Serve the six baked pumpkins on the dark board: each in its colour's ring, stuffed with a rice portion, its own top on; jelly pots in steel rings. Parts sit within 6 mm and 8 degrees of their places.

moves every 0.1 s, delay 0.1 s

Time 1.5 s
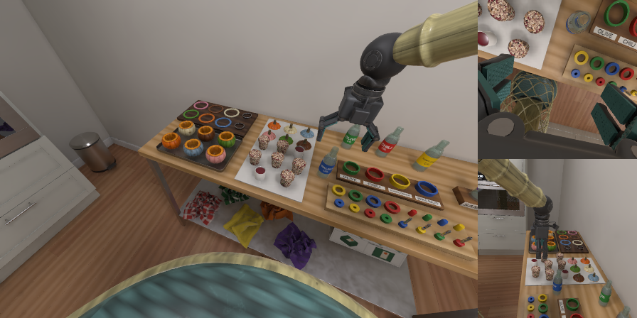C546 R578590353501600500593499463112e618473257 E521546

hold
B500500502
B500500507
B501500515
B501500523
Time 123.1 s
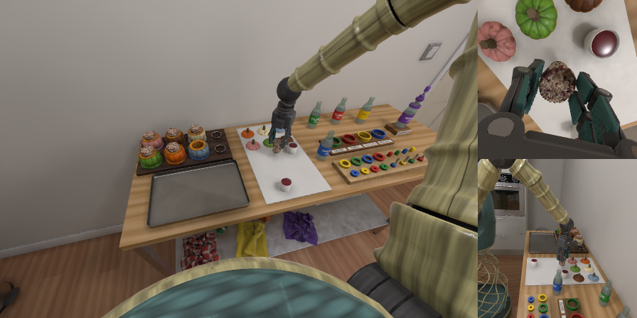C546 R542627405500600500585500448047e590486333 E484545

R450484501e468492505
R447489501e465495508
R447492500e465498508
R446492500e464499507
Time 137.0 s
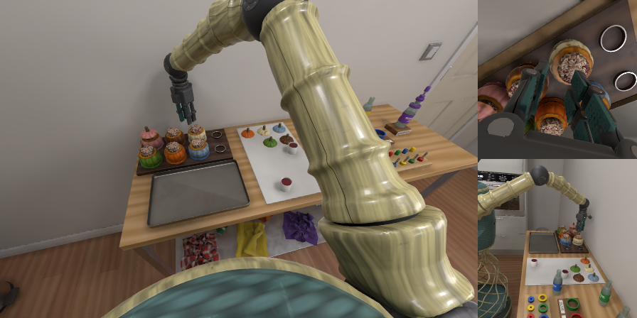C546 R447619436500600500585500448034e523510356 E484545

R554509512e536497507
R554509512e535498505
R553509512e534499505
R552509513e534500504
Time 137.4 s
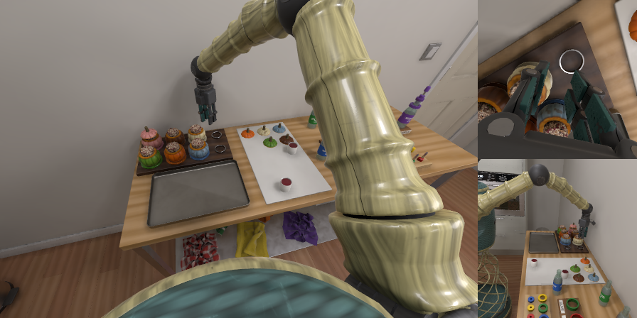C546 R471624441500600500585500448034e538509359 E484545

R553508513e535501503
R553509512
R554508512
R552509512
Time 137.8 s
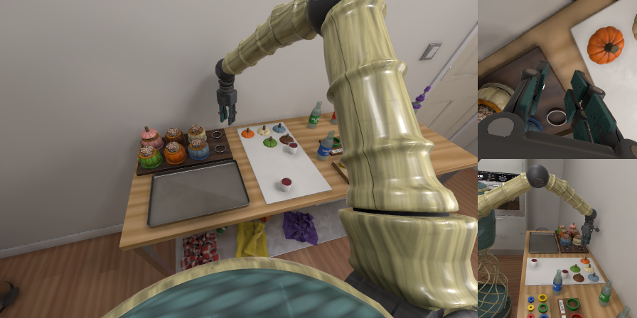C546 R494628447500600500585500448034e553510360 E484545

R549512511e531508503
R543515510
R529516507
R514514503
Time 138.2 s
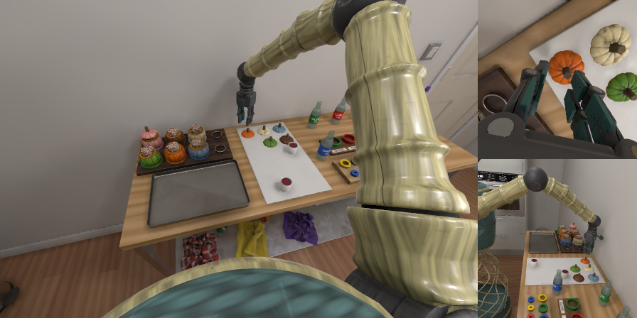C546 R514633451500600500585500448034e564513362 E484545

R504509500
hold
R501500500
R500499500
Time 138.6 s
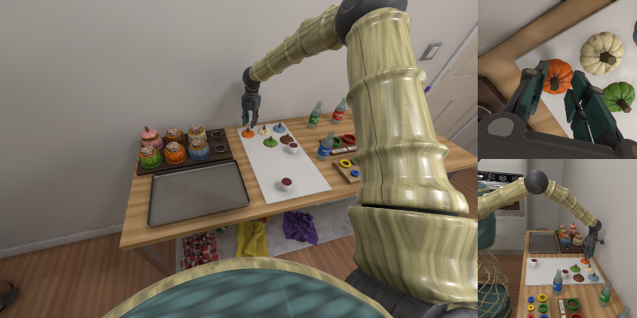C546 R517636452500600500585500448034e564515362 E484545

hold
hold
R498499499
R498499499
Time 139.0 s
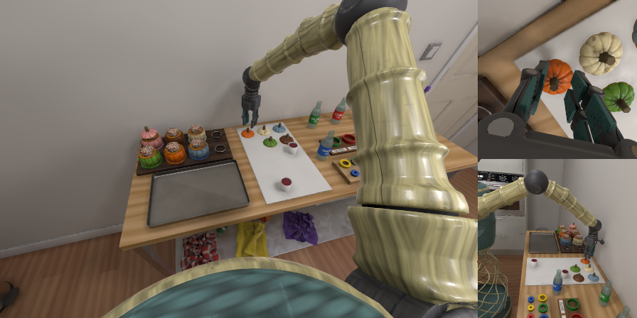C546 R517636452500600500585500448034e564514362 E484545

hold
hold
R500505500
R500511500
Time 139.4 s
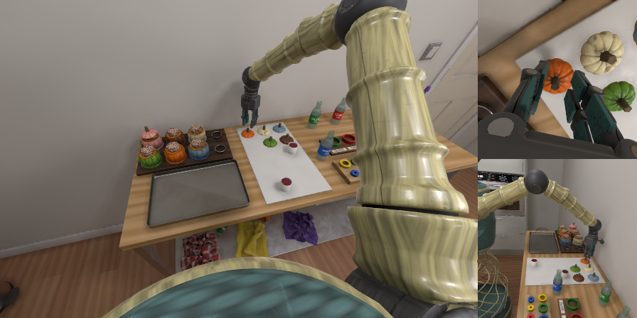C546 R516637452500600500585500448034e564515363 E484545

R500516500
R500516500
R500513500
R499509500
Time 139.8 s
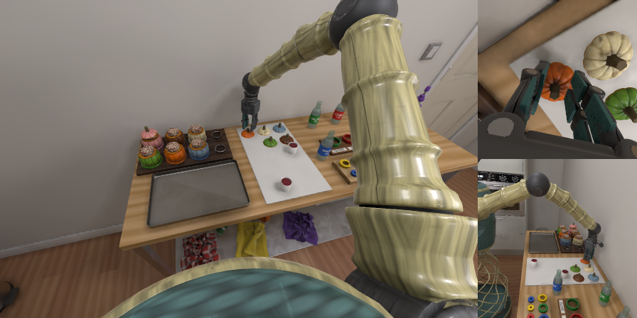C546 R516644452500600500585500448034e563518364 E484545

hold
hold
R500499499500500500476
hold
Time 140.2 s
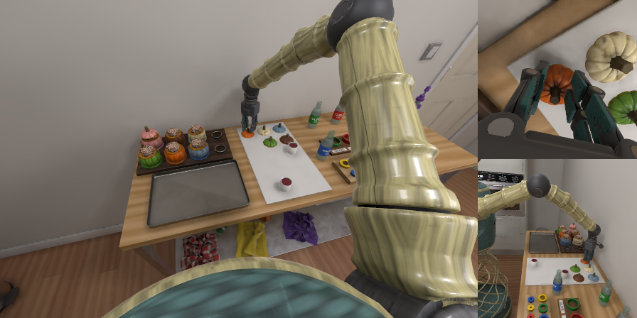C546 R516645452500600500585500448029e562519365 E484545

hold
hold
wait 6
R501500500
hold
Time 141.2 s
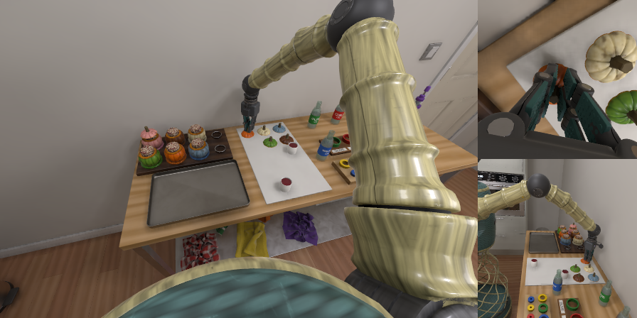C546 R516645452500600500585500448012e562519365 E484545

R501500500
hold
hold
R499494499e505498499
R498486498e505493496
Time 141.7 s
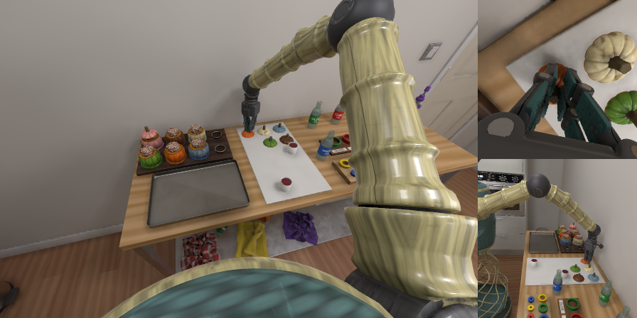C546 R517645452500600500585500448012e563519365 E484545

R493477496
R485471491
R473467485
R463469479
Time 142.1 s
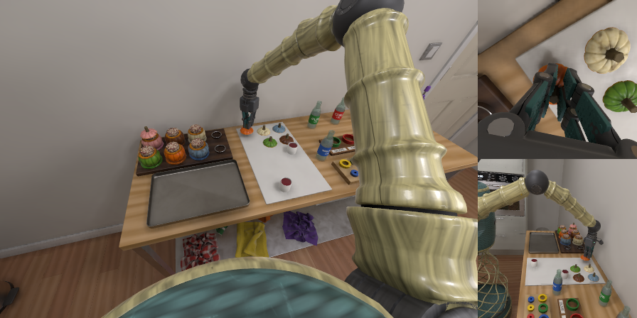C546 R512635449500600500585500448012e561511360 E484545

R457476476e480479488
R454482474e479483490
R452486473e475485490
R451488473e472486490
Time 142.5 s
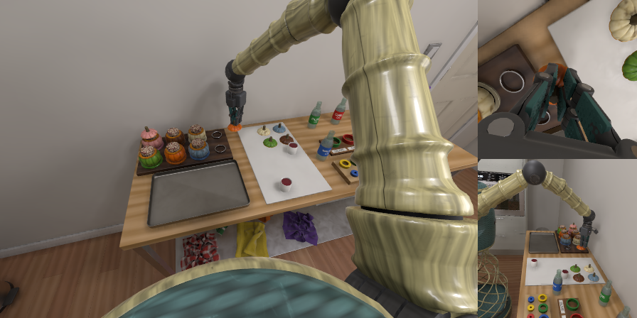C546 R493625439500600500585500448012e551503356 E484545

R451489472e472488490
R452489472
R452489472
R452488472
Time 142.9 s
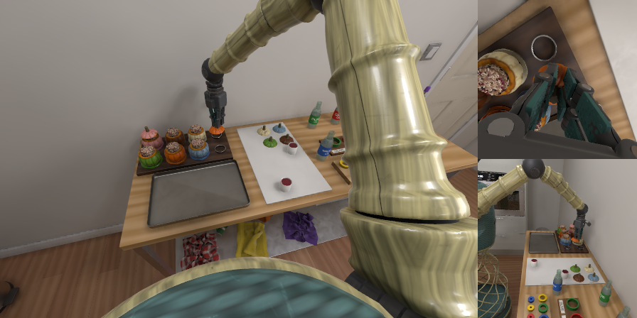C546 R472620427501600500585500448012e538497351 E484545

R451489472e473493489
R452489473e474495490
R453490473e471495489
R453491473e470496488
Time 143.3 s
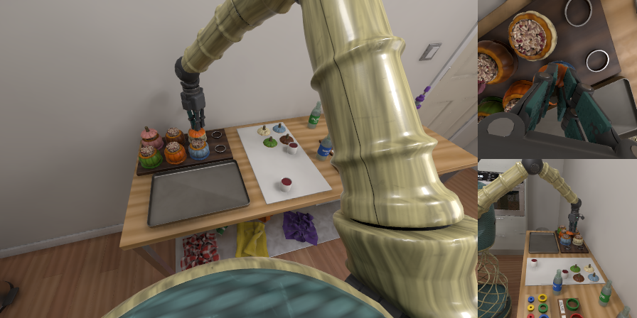C546 R451615416501600500585500448012e525494346 E484545

R455495474e472499490
R461499478
R474504485
R485507492
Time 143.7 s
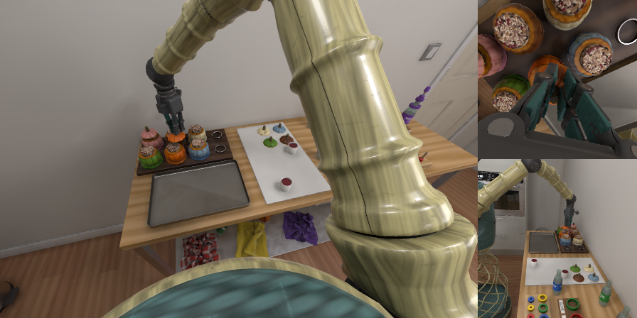C546 R433614405501600500585500448012e513494342 E484545

R494505497
hold
hold
hold
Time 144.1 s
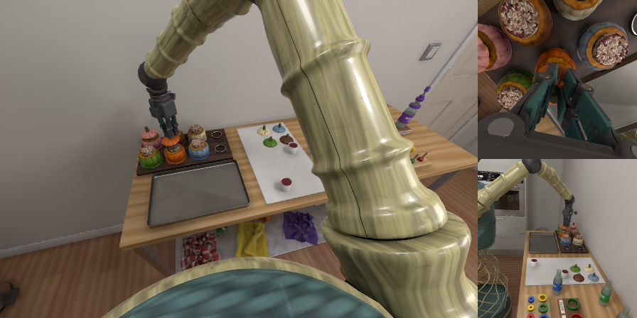C546 R431616404500600500585500448012e512495342 E484545

R500507499
R500515499
R500516500
R500513500
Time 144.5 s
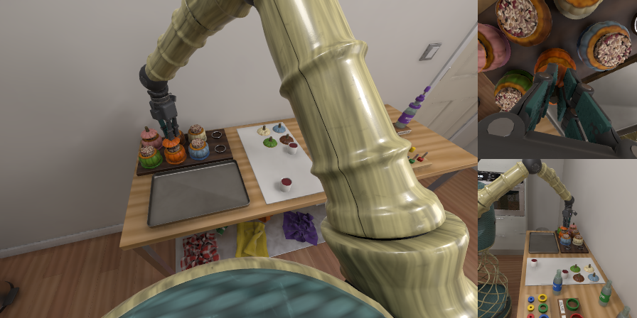C546 R431620404500600500585500448012e510497343 E484545

R500507500
R500503500500500500518
hold
hold
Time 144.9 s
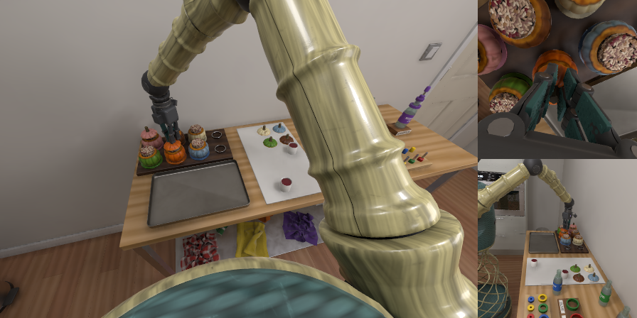C546 R431623404500600500585500448020e510498344 E484545

hold
hold
hold
R500491499
R500482500
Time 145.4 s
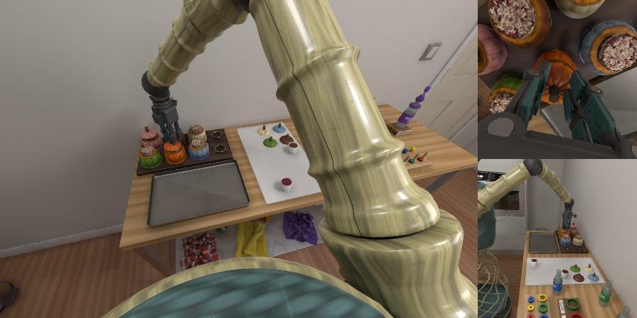C546 R431623404500600500585500448030e510497343 E484545

R504475501e512490496
R512476502500500500504
R527484507
R540494511
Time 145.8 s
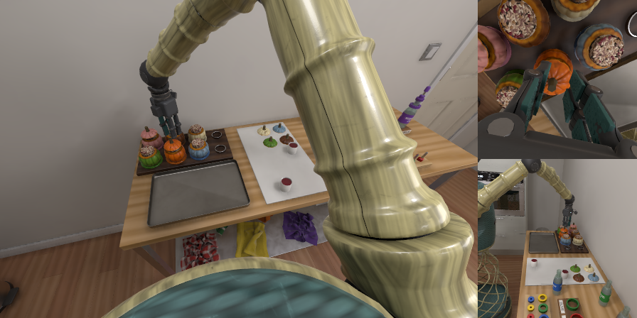C546 R434613405500600500585500448033e517492341 E484545

R548503513e535494506
R551507513e537496507
R552508513e536497506
R552507513e535498505
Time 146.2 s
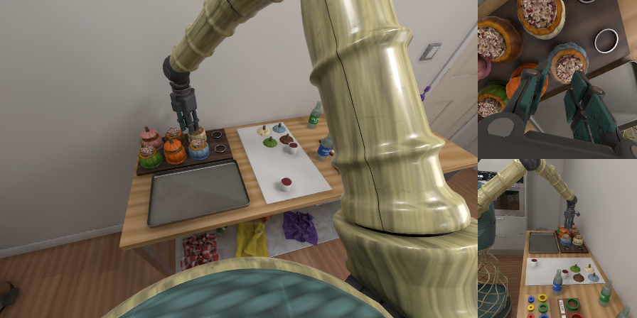C546 R455614410500600500585500448034e532490344 E484545

R551508514e534499505
R552508514e534500504
R552508514e534501503
R551507513e534502503
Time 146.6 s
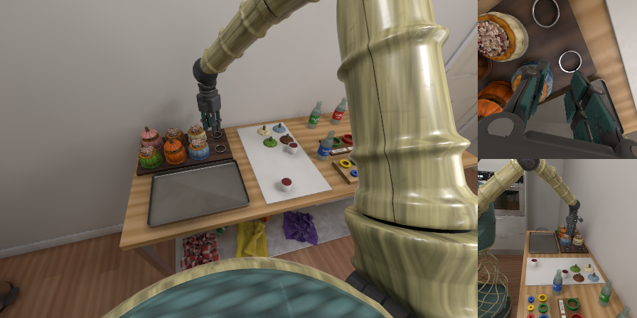C546 R478618416500600500585500448034e548490346 E484545

R551507513e534502503
R551508514e533503502
R552508513e533505501
R552508513e533506501
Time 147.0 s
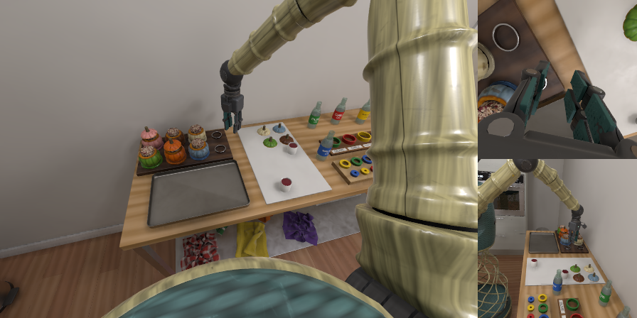C546 R500621422500600500585500448034e563492347 E484545

R551507513e533506501
R551508514e532507500
R551508514e532509499
R552508513e532509499
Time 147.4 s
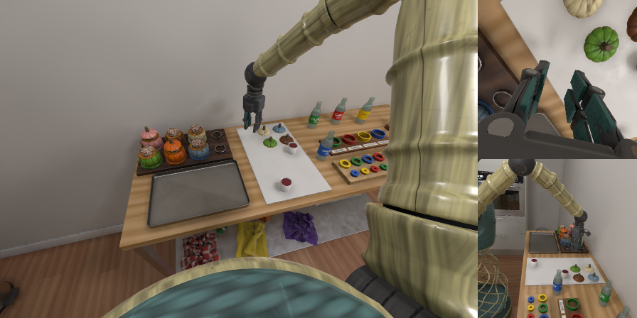C546 R523625428500600500585500448034e578496347 E484545

R552507513e531509499
R551508513501500500500e530511499
R551508513e530512498
R550508513e528513498
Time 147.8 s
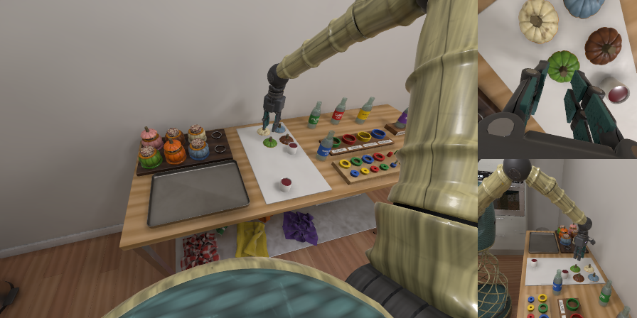C546 R546628433499600500585501448034e592501346 E484545

R547510513e525514500
R541514511e520515502
R527515507e512512503
R513514503e505509504
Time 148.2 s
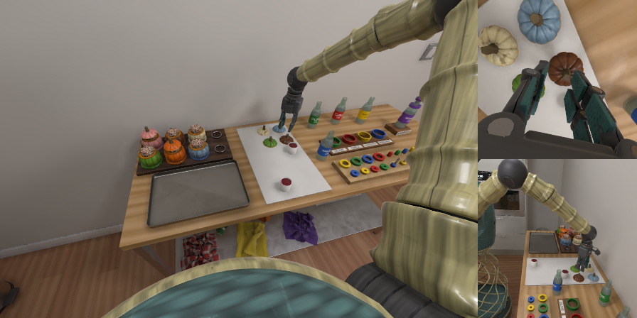C546 R565634438499600500585501448034e601507347 E484545

R504507501e501505503
hold
hold
hold
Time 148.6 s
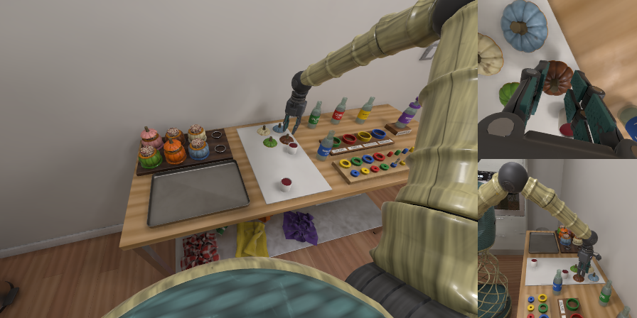C546 R567637439500600500585500448034e601508347 E484545

R499505499
R499511499
R499516499
R499516499
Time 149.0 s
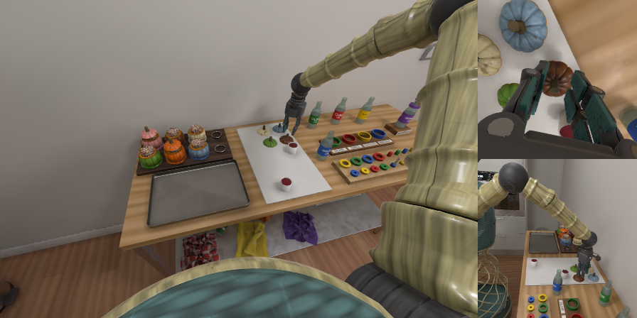C546 R567640438500600500585500448034e600510349 E484545

R499513499
R499508499
R499503499
hold
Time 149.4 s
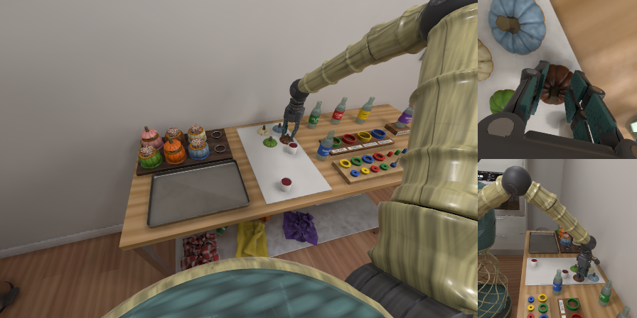C546 R567645438500600500585500448034e599512350 E484545

hold
R500500500500500500476
hold
hold
